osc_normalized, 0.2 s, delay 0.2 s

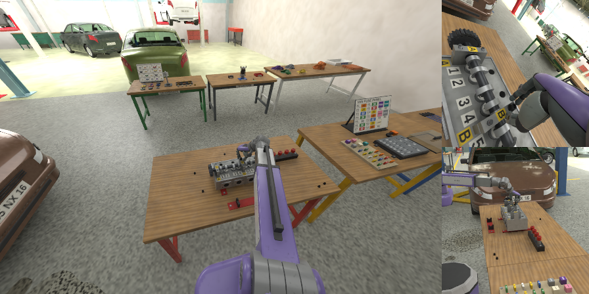R 675 -154 187, 0 0 -100, 86 52 0, 22, tips 15 29 122, 23 66 123, 6 66 123, -8 32 78, -18 32 70. Base. Camera 38 150 905, 72 -18 -67, -25 -97 0

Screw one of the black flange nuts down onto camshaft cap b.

[-0.001, 0.002, 0.000, 0.000, 0.001, -0.027, 0.82, 0.000, 0.021, 0.000, 0.000, 0.000, 0.000, 0.000, -0.021, 0.000, 0.000, 0.000, 0.000, 0.000, 0.000, 0.000, 0.000, 0.000, 0.000]
